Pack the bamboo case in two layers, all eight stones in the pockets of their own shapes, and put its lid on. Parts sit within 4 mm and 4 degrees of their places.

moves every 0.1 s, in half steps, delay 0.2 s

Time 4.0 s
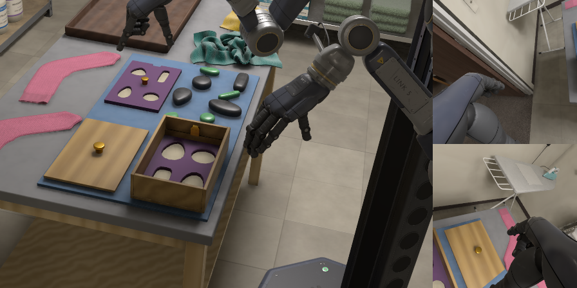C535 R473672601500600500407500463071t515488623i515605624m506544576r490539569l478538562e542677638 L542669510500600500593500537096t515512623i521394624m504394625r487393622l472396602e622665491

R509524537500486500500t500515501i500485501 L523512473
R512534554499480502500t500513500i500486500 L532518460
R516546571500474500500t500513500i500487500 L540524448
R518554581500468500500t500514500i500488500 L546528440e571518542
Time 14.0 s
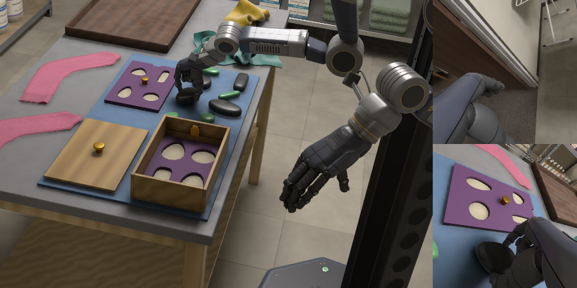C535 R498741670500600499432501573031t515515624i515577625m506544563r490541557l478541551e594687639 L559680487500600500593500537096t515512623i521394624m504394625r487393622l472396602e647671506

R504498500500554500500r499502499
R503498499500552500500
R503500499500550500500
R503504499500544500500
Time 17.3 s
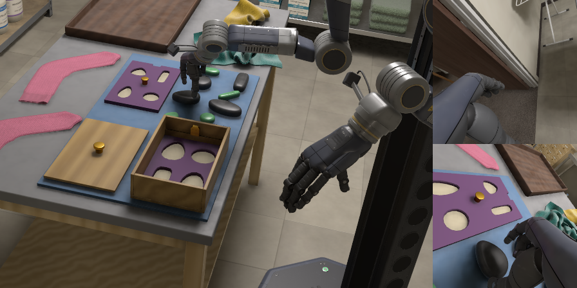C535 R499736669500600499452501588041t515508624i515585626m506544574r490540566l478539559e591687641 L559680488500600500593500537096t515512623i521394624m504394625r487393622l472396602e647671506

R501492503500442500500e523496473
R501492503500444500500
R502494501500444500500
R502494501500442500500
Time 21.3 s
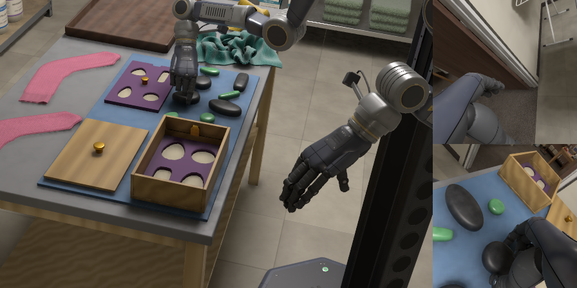C535 R499743669500600500504500400032t515514624i515578625m506544573r490540565l479539559e558683659 L559680488500600500593500537096t515512623i521394624m504394625r487393622l472396602e647672506

Rt502519497i502482497m500500497r500500497
Rm500500497l500500498
Rm500500497r500500497l500500498
Rm500500497l500500498
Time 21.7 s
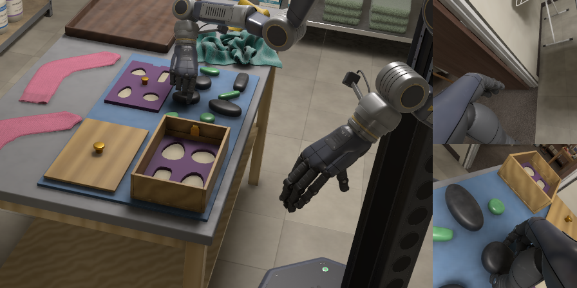C535 R499743669500600500504500400030t515515624i516577626m506544569r490540561l479540556e558683659 L559680488500600500593500537096t515512623i521394624m504394625r487393622l472396602e647672506

R501498498m500500497r500501497l500501498
hold
Rm500500497r500501498l500501498
hold
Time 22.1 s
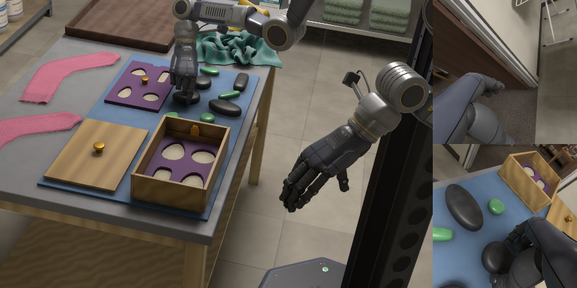C535 R499743669500600500504500400030t515515624i516577626m506544565r490541558l478541553e558683659 L559680488500600500593500537096t515512623i521394624m504394625r487393622l472396602e647672506

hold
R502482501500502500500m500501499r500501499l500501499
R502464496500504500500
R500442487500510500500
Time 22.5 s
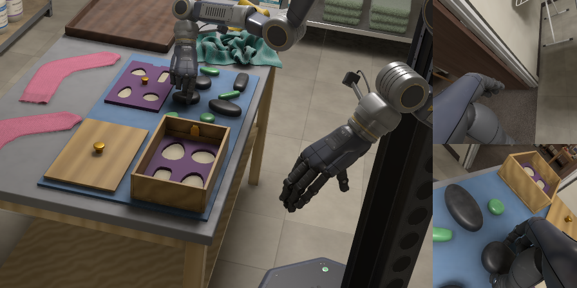C535 R499742669500600500504500400030t515515624i516577626m506544563r490541557l478541552e559683659 L559680488500600500593500537096t515512623i521394624m504394625r487393622l472396602e647672506

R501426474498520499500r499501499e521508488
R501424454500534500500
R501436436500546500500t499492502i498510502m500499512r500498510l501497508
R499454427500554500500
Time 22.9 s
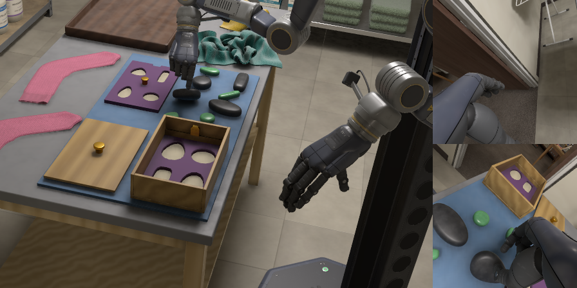C535 R498728663500600500488500401006t517532622i517560623m506545563r490542556l478542551e564685655 L559680488500600500593500537096t515512623i521394624m504394625r487393622l472396602e647671506

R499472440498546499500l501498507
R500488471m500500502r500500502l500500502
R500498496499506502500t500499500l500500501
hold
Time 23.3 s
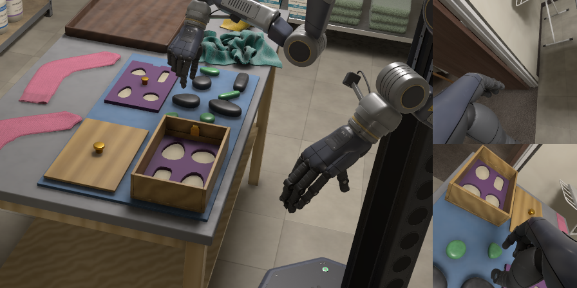C535 R498721651501600500460500409024t515520625i515574626m506544574r490540566l479539559e572687648 L559680487500600500593500537096t515512623i521394624m504394625r487393622l472396602e647671506

hold
R503500512500492500500t500499500i500501500
R504502524500482500500t500491500i500509500
R505508537500472500500t500487500i500513500
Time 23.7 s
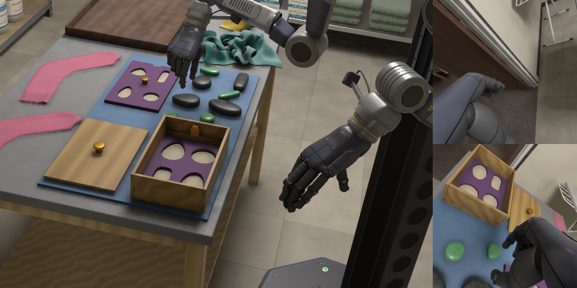C535 R498721652500600500461500408024t515520624i515574626m506543574r490540566l479539560e572687648 L559680488500600500593500537096t515512623i521394624m504394625r487393622l472396602e647671506

R506516549500464500500
R505530551500464500500
R505542542500470500500
R504540524500480500500t500499500
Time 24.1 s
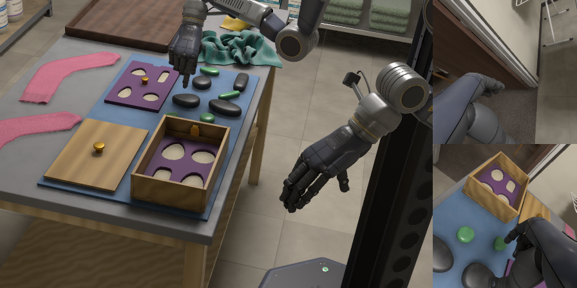C535 R499725661500600500484500401042t515507625i515586626m506543574r490540566l479539560e565686654 L559680488500600500593500537096t515512623i521394624m504394625r487393622l472396602e647671506

R502530510
R501514503
hold
R502500501500500500500
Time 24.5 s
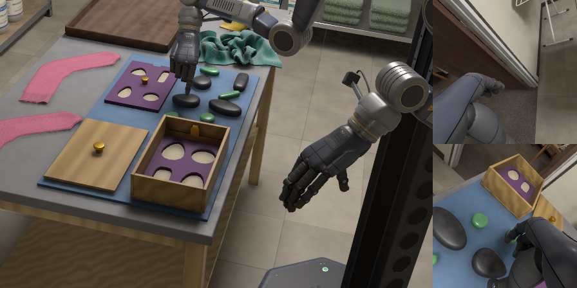C535 R499732665500600500493500400044t515506625i515587626m506543574r490540566l479539560e563685656 L559680488500600500593500537096t515512623i521394624m504394625r487393622l472396602e647671506

hold
hold
R503512499
R503526499
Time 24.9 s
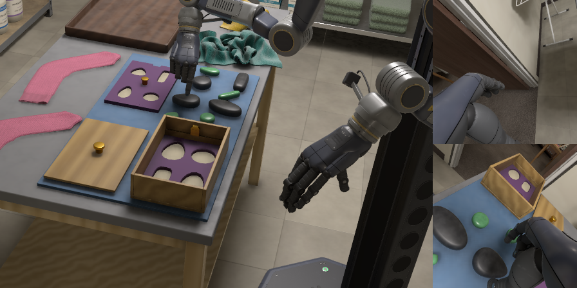C535 R499732665500600500493500400044t515506625i515587626m506543574r490540566l479539560e563685656 L559680488500600500593500537096t515512623i521394624m504394625r487393622l472396602e647671506

R503538499
R502542501500502500500t500503500i500497500
R502538501t500511500i500489500
R502526501t500511500
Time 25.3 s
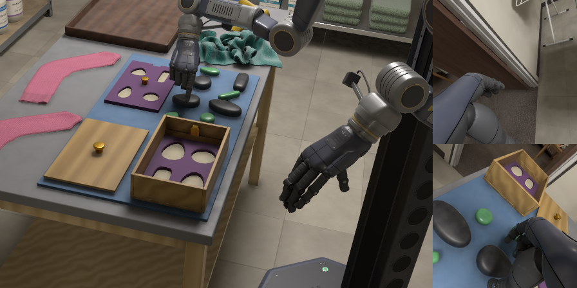C535 R499740665500600500492500400043t515507625i515586626m506543574r490540566l479539560e563685656 L559680488500600500593500537096t515512623i521394624m504394625r487393622l472396602e647671506

R502512501t500510500i500494500
Rt500502499i500497499l500500499
Rt501508499i501490499m500500497r500501498l501500498
Rt501514498i502483497r500500497l501500497
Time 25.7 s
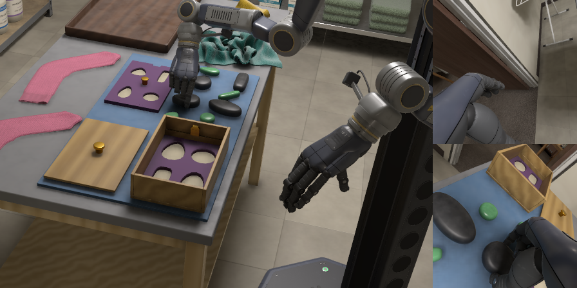C535 R499743665500600500492500400031t515515624i515579625m506543574r490540566l478539559e563685656 L559680488500600500593500537096t515512623i521394624m504394625r487393622l472396602e647671506

Ri502484498m500500497r500500497
Rt501519497i502482497m500500497r500500497l501500497
R500496500m500500497r500500497
R501482498m500500497r500500497l500500498
R500462496500502500500m500500497r500500497l500500498
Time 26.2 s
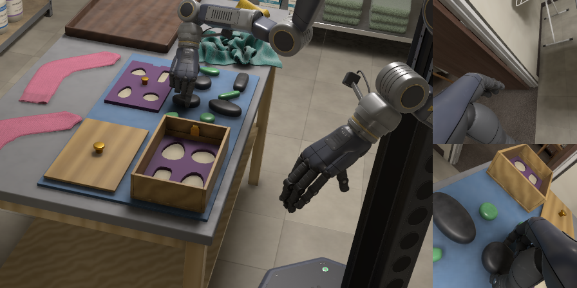C535 R499743665500600500492500400030t515515624i515577625m506543569r490540562l479539556e563685656 L559680488500600500593500537096t515512623i521394624m504394625r487393622l472396602e647671506

R500438485500512500500
R500420471500522500500m500500497r500501497l500501498
R500420452500538500500
R498432433500550500500
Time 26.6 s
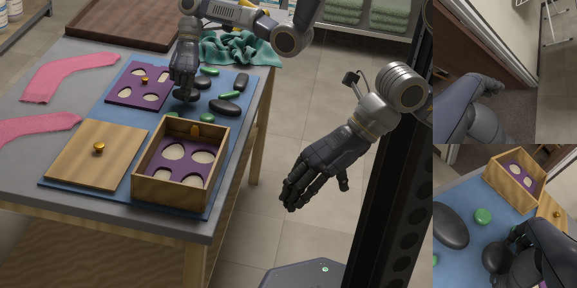C535 R499733662500600500486500401030t515515624i515577625m506543566r490540559l479539553e566686653 L559680488500600500593500537096t515512623i521394624m504394625r487393622l472396602e647671506

R498454424500556500500m500501498r500501499l500501499
R498470422500560500500
R498482422498560499500
R498488424497560501500t502518497m500501500r499501499l500501499
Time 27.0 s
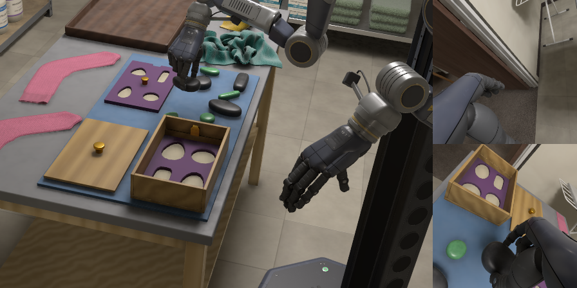C535 R498721647500600501450501413030t515515624i515577625m506544563r490541557l478541552e578688645 L559680488500600500593500537096t515512623i521394624m504394625r487393622l472396602e647671506

R496496423500560500500
R496498423500560500500
R498498422499560502500
R498500422499560502500
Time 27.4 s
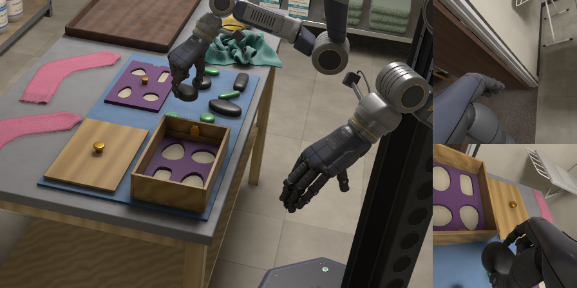C535 R497719630501600501417501444031t516515624i515577625m506545563r490542556l478542551e591688642 L559680488500600500593500537096t515512623i521394624m504394625r487393622l472396602e647671506

R497500421500560500500
R496502423500560500500
R495504429499558502500
R495506438499552502500
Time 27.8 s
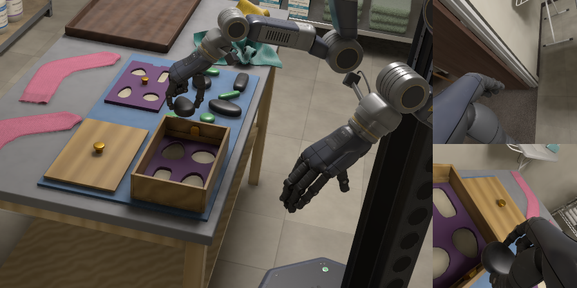C535 R496720612501600501401501485031t516515624i515577625m506545563r490542556l478542551e591688645 L559680487500600500593500537096t515512623i521394624m504394625r487393622l472396602e647671506

R499508455499538502500
R499508473497524501500
R501504489498512499500
hold
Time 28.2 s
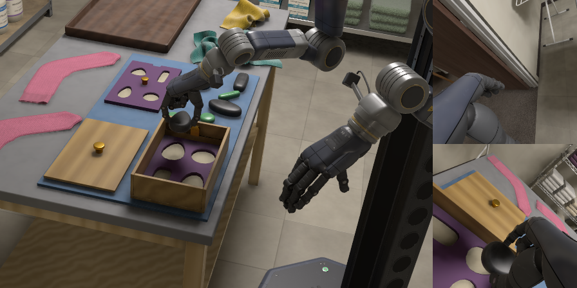C535 R495722600500600500402500518031t516515624i515577625m506545563r490542556l478542551e580688646 L559680487500600500593500537096t515512623i521394624m504394625r487393622l472396602e647671506

hold
hold
hold
R500500504
hold
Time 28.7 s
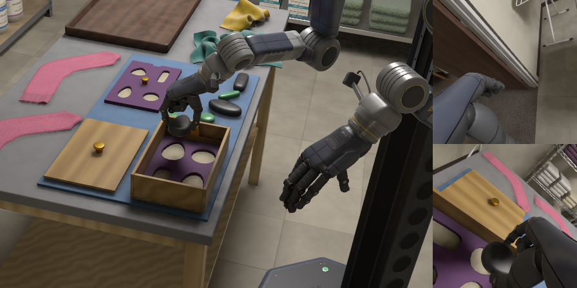C535 R495722599500600500402500521031t516515624i515577625m506545563r490542556l478542551e579688646 L559680487500600500593500537096t515512623i521394624m504394625r487393622l472396602e647671506

hold
hold
R503510503500502500500
R503524503
R503538503500502500500
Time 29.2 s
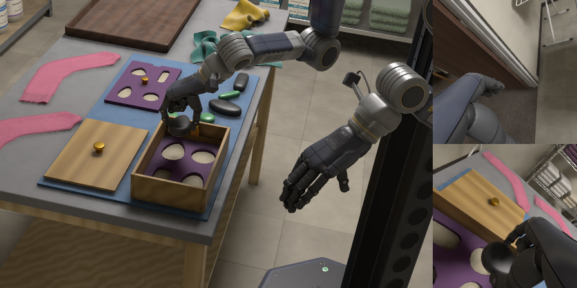C535 R495722599500600500402500521031t516515624i515577625m506545563r490542556l478542551e579688646 L559680487500600500593500537096t515512623i521394624m504394625r487393622l472396602e647671506

R503548503
R501550503500502500500
R501546503
R499534502499500502500
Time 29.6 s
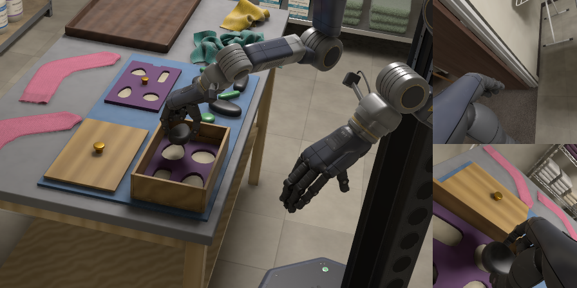C535 R495732600500600500403500522031t516515624i515577625m506545563r490542556l478542551e581688646 L559680487500600500593500537096t515512623i521394624m504394625r487393622l472396602e647671506

R502522501t500514498i501486498r500501500
R502508501t500505500i500495500
R502500501t500499500i500501500r500499500
Rt500498500i500502500r500499500
